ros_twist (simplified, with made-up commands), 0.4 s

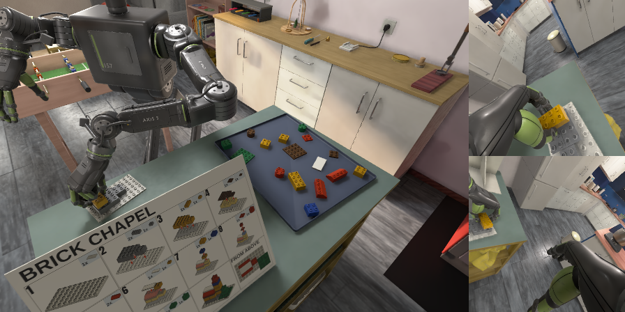R 380 -131 226, 0 0 -100, 100 0 0, 96, tips 15 -12 123, 21 106 124, 4 106 125, -13 107 122, -28 104 102. L 519 110 56, 0 0 -100, -90 43 0, 27, tips 15 -25 124, 23 -67 125, 6 -67 125, -10 -43 56, -22 -42 51. Base. Camera 859 588 626, -71 -16 -69, -22 98 1

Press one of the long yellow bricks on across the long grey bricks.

right_twist: {linear: {x: 0.000, y: 0.000, z: 0.000}, angular: {x: 0.00, y: 0.00, z: 0.00}}
right_gripper: {position: 0.096}
right_thumb: {thumb_x: 0.000, thumb_y: 0.000, thumb_z: 0.000}
right_index: {index_x: 0.000, index_y: 0.000, index_z: 0.000}
right_middle: {middle_x: 0.000, middle_y: 0.000, middle_z: 0.000}
right_ring: {ring_x: 0.000, ring_y: 0.000, ring_z: 0.000}
right_little: {little_x: 0.000, little_y: 0.000, little_z: 0.000}
left_twist: {linear: {x: 0.002, y: -0.005, z: -0.012}, angular: {x: -0.02, y: 0.03, z: -0.06}}
left_gripper: {position: 0.012}
left_thumb: {thumb_x: 0.000, thumb_y: 0.000, thumb_z: 0.000}
left_index: {index_x: 0.000, index_y: 0.000, index_z: 0.000}
left_middle: {middle_x: 0.000, middle_y: 0.000, middle_z: 0.000}
left_ring: {ring_x: 0.000, ring_y: 0.000, ring_z: 0.000}
left_little: {little_x: 0.000, little_y: 0.000, little_z: 0.000}
cmd_vel: {linear: {x: 0.000, y: 0.000}, angular: {z: 0.000}}
